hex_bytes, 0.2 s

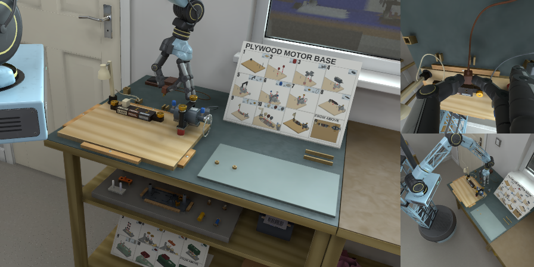R -82 518 1308, -23 97 -12, 90 16 -39, 13, tips 0 -18 175, 30 103 174, 0 18 178, -30 106 171. Base. Camera 615, 4 48 88, 100 -8 0

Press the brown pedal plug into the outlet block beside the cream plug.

64B73D79280280D803FFD8008008008007FA80F8008008008007C3825800800800
